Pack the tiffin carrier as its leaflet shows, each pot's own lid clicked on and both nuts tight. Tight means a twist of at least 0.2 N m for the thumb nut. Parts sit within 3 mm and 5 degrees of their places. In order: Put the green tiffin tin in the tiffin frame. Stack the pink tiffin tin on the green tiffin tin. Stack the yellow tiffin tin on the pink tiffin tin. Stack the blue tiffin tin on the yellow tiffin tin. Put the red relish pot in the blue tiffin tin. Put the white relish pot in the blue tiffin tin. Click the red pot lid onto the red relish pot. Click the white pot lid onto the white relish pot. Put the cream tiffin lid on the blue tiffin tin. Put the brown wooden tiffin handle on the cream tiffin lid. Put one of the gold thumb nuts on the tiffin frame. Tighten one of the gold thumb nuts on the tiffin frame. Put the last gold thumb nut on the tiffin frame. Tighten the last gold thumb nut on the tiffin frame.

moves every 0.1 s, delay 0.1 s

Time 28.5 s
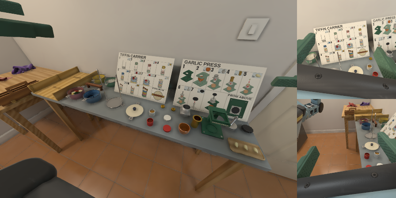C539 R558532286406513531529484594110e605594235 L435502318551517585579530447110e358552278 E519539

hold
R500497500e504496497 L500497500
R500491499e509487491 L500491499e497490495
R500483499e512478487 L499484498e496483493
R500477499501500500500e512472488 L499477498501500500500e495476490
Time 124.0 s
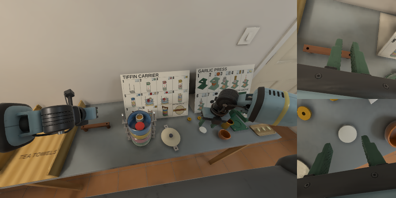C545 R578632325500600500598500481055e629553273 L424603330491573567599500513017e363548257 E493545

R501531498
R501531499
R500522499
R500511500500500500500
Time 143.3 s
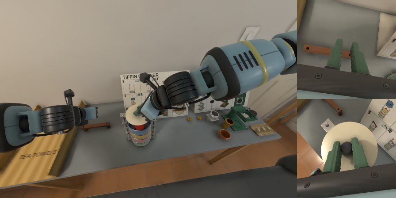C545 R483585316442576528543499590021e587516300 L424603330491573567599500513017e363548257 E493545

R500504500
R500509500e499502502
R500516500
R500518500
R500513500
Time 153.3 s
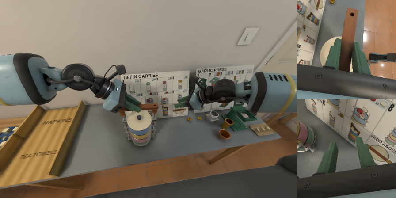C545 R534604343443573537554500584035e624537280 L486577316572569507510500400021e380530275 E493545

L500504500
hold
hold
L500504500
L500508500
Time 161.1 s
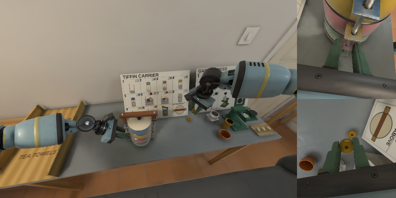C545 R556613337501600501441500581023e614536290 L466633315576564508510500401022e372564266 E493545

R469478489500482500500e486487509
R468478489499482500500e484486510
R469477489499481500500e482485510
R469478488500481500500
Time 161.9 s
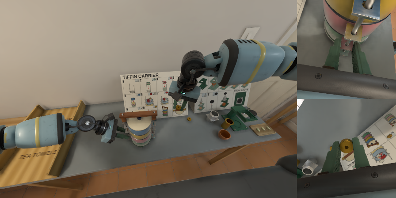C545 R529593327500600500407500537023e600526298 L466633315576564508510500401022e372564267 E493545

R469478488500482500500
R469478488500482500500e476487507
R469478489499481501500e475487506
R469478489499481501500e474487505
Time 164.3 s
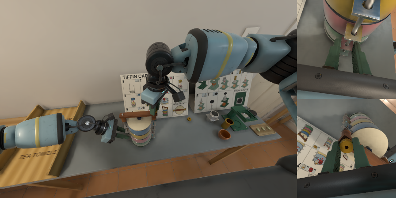C545 R501586317500600500444500417023e578525307 L466633315576564508510500401022e372564267 E493545

hold
R500502500499500500500
hold
R500502500499504500500
R500502500499523500500
R500502500499543500500e499493499
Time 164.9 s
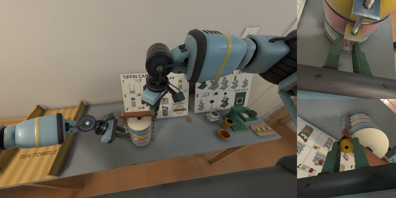C545 R501586317500600500442500419023e578526307 L466633315576564508510500401022e372564267 E493545

R500502500499553500500
R500502500499555500500
R500502500500556500500e499490497
R500502500500556500500
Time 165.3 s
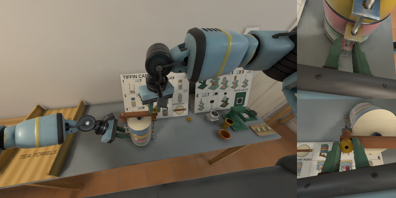C545 R501586317500600500403500477023e577523306 L467633315576564508510500401022e372564267 E493545

R501502500499556500500
R501502500499555500500e499491497
R501502500500556500500
R501502500500557500500e499489496
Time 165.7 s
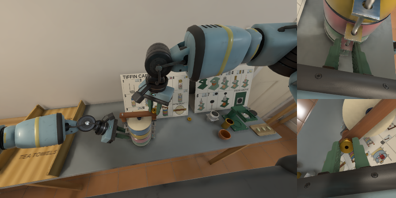C545 R501586317500600500417500556023e576518305 L467633315576564508510500401022e372564267 E493545

R502502500499555500500
R502502500499555500500e497487495
R502503500500556500500
R502503499500557499500
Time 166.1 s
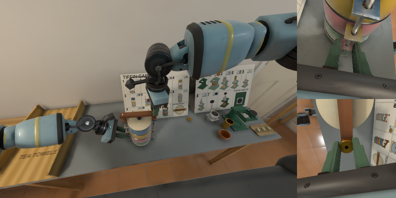C545 R501586317499600500485500599023e575513303 L467633315576565508510500401022e372564267 E493545

R502503499499556499500e495488495
R502503499499556500500
R502503499499555500500 L500500500
R502503498499555500500e492485493
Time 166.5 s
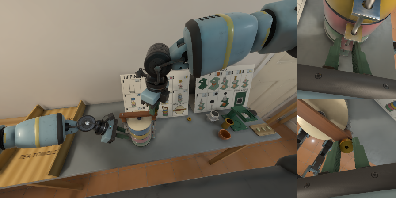C545 R501586317499600501563500577023e573508301 L467633315576564508510500401022e372564267 E493545

R501503498499556500500
R501503498499556500500
R501503498498555500500e489486492
R501503498498556500500
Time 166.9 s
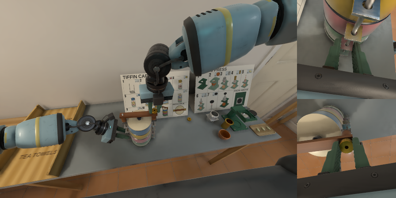C545 R501586317500600501600500506023e570501298 L466634315576565508510500401022e372564267 E493545

R501503498499556500500
R500503498499555500500
R500503498499556500500
R500503498499552500500
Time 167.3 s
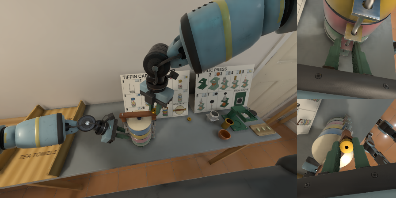C545 R501586317500600501579500439023e565494293 L466633315576564508510500401022e372564267 E493545

R500503499499532500500
R499503499499512500500
hold
hold
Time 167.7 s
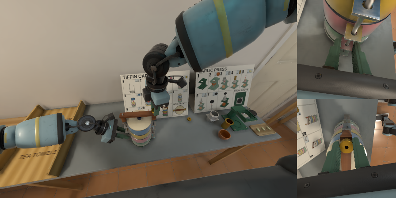C545 R502586317500600500531500405023e561490290 L466633315576564508510500401022e372564267 E493545

R499503499499500500511
hold
hold
hold
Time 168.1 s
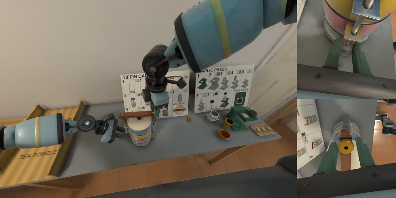C545 R501587317500600500531500405034e561491290 L466633315576564508510500401022e372564267 E493545

R500500500500496500500
R500500499500477500500e516517513
R500500499500457500500e530535525
R501500501500447500500
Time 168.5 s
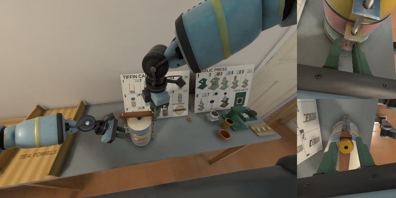C545 R501587317500600500537500407034e564494293 L467633315576564508510500401022e372564267 E493545

R501499502501446501500
R499500500501445500500
R500500499500445500500
R500500500500445500500
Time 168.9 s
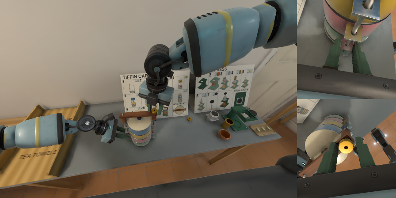C545 R501587317500600500595500469034e572505299 L467633315576565508510500401022e372564267 E493545

R500500501500445500500
R500500500500445500500e504512505
R500500500500445500500
R500500499500445500500
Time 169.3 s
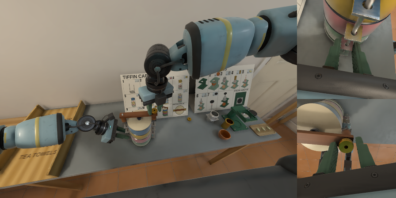C545 R501587317500600500587500550034e574511302 L466633315576564508510500401022e372564266 E493545

R500500500500445500500e505511504
R500501500500445500500
R500500500501445500500
R500500500500445500500e502509503
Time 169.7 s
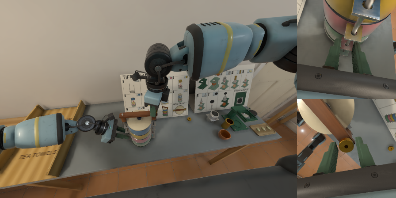C545 R501586317500600500522500598034e576516304 L466633315576564508510500401022e372564266 E493545

R500500500500445500500
R500500500500446500500
R500500500500445500500e502510503
R500500500500445500500
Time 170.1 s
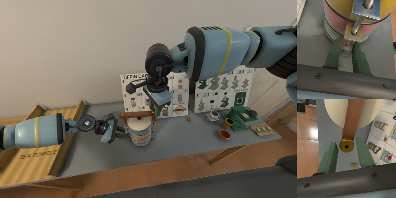C545 R501586317500600500443500582034e577521306 L467633315576564508510500401022e372564267 E493545

R499500499500445500500
R500500500500445500500e501507502
R500500500500445500500
R500500500500446500500
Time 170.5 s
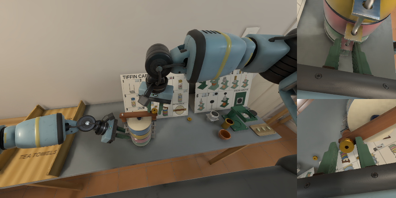C545 R501587317500600500403500524034e577525307 L466633315576564508510500401022e372564267 E493545

R500500500500445500500e500508502
R500500500501445500500
R500500500501448500500
R500501500500468500500e499504501
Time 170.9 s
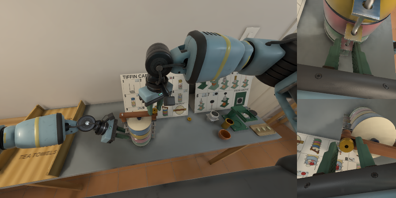C545 R501586317500600500416500445034e578528308 L466633315576564508510500401022e372564266 E493545

R500500500500489500500
hold
R500500500
R500500500500501500466
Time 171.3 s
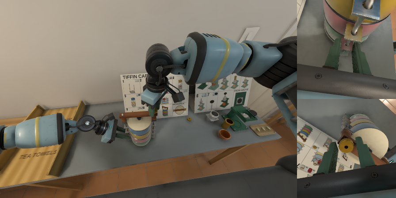C545 R501587317500600500444500417034e578530308 L466633315576564508510500401022e372564267 E493545

R500500500
R500500500500500500500
hold
R500500500500504500500
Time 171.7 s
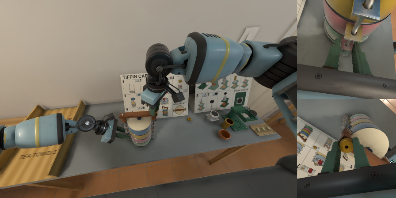C545 R501587317500600500444500417023e578530308 L466633315576565508510500401022e372564267 E493545

R500500500500523500500
R500500500500543500500e501492498
R500500500499553500500
R500500500499554500500
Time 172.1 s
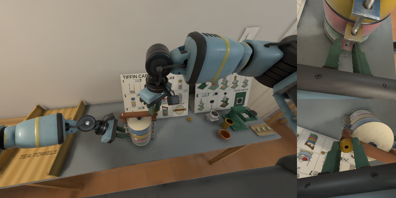C545 R501587317500600500419500441023e578528308 L466634315576565508510500401022e372564267 E493545

R500500500500555500500e500491498
R500500500500555500500
R500500500500556500500
R501500500500555500500e501491497
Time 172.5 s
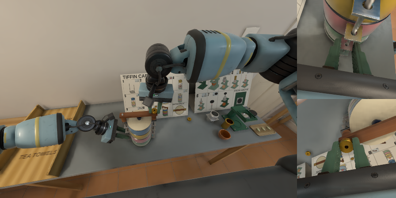C545 R501586317500600500400500508023e577525307 L466633315576565508510500401022e372564267 E493545

R501500500500555500500
R501500500500555500500e498490497
R501500500500555500500
R501500500500554500500e499488496
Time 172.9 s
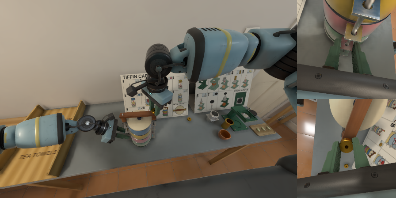C545 R501586317500600500448500585023e577521306 L467633315576564508510500401022e372564267 E493545

R501500500500555500500
R501500500500555500500
R501500500500554500500
R501500500500555500500e497487495
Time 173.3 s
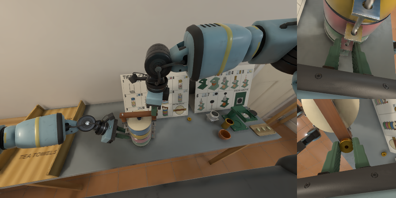C545 R501586317500600500527500596023e576516304 L467633315576565508510500401022e372564267 E493545

R501500500499555500500
R501500500499555500500
R501500499500555500500e496486494
R501500499500555500500
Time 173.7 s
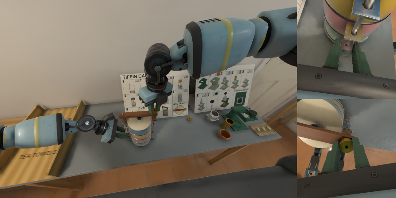C545 R501586317500600500589500546023e574511302 L467633315576564508510500401022e372564267 E493545

R501500500499555500500
R501500500499555500500e493485493
R501500500500555500500
R501500500500555500500
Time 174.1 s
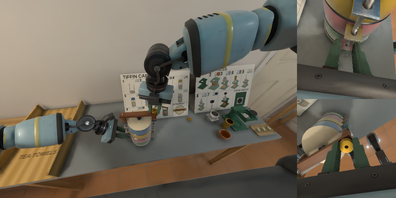C545 R501586317500600500597500475023e572505299 L467633315576565508510500401022e372564266 E493545

R501500500500555500500
R501500500500551500500
R500500500500531500500
R500500500500511500500
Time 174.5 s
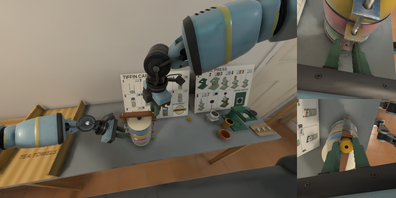C545 R501587317500600500547500412023e569499296 L467633315576564508510500401022e372564267 E493545

hold
hold
R501500500500500500511
hold
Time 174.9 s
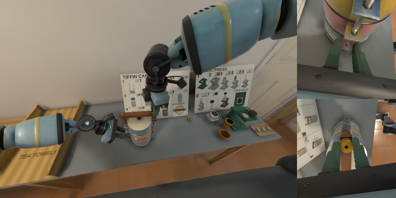C545 R501586317500600500530500405023e568498296 L466633315576565508510500401022e372564267 E493545

hold
hold
R499500500500496500500
R499500500500477500500e508515509
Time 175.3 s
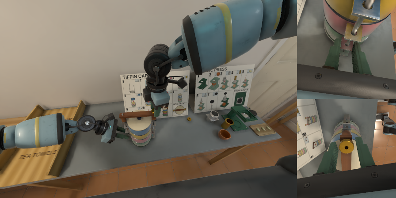C545 R502587317500600500530500405034e568498296 L466633315576565508510500401022e372564267 E493545

R500500500500456500500
R501500500500447500500
R500500500500446500500
R499501500500445500500
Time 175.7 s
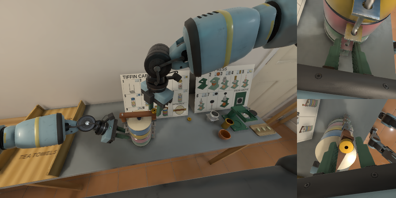C545 R501586317500600500575500434034e572505299 L466633315576565508510500401022e372564266 E493545

R500500500500445500500e504511505
R500500500501445500500
R500500500501445500500
R500500500500445500500
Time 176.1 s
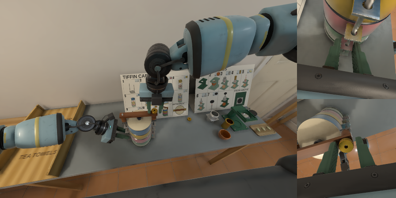C545 R501586317500600500599500511034e574511302 L466633315576565508510500401022e372564267 E493545

R500500500500445500500e504511504
R500501500500445500500
R500501499500445500500
R500500500500445500500e502509503
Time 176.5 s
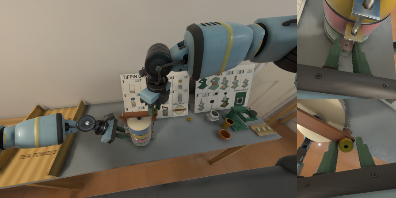C545 R501586317500600500559500581034e576516304 L466633315576565508510500401022e372564267 E493545

R500500500501445500500
R500500500501445500500
R500500500500445500500
R500500500500445500500e501507502
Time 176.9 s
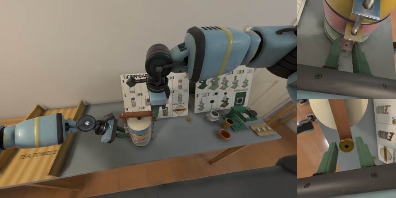C545 R501587317500600501492499600034e577521306 L467633315576565508510500401022e372564267 E493545

R500500500500445500500
R500500500500445500500
R500501500500445500500
R500500500500446500500e499507502
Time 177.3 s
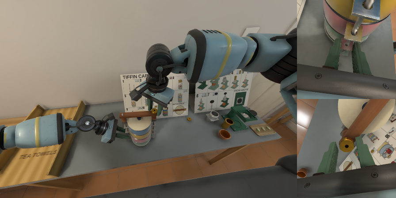C545 R501587317500600500415500552034e578525307 L466633315576565508510500401022e372564267 E493545

R500500500500445500500
R499500500501444500500
R500500500501445500500e501505501
R500500500500445500500
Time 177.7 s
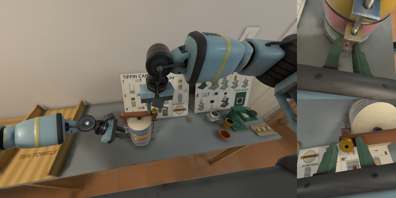C545 R501587317500600500404500473034e578529308 L466633315576565508510500401022e372564267 E493545

R500500500500448500500
R500501500500468500500
hold
hold
